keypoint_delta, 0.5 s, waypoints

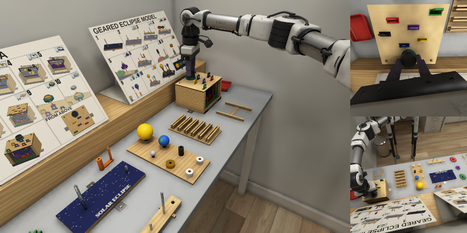R 53 368 917, -1 100 0, -39 0 -92, 39. Base. Camera 1260, -2 55 83, 100 4 0

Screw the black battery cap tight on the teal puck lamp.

R500499500497501516502501483 B500500500
